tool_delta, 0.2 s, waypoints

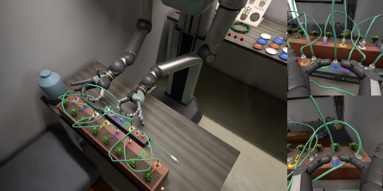R -277 721 589, -61 19 -77, -78 -1 62, 18, tips 0 -18 129, 23 103 129, 0 17 131, -23 100 132. L -98 773 533, -55 15 -82, -83 2 55, 21, tips 0 22 129, 23 -102 130, 0 -17 130, -23 -103 129. Base. Camera 855, 0 76 64, 100 0 0

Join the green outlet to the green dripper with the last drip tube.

R531501475500500499499t500500500i500500500m500500500r500504496 L515495485499496506496t500497500i500499499m500500500r500500500
